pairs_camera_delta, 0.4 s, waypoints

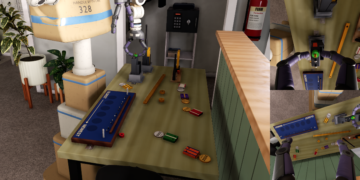R -50 -268 1066, -1 91 42, 50 -36 79, 126, tips 0 -74 146, 0 74 147. L 2 -184 1376, 0 91 42, 98 8 -18, 28, tips 0 24 130, 0 -21 131. Base. Camera 533, 1 -91 -42

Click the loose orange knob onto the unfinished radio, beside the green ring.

R: position x=+0 y=+0 z=+0 | L: position x=+0 y=-14 z=-7 grip=-2 thumb thumb_x=+0 thumb_y=-2 thumb_z=+0 index index_x=+0 index_y=+0 index_z=+0 | base forward=+0 left=+0 turn_left=+0.0
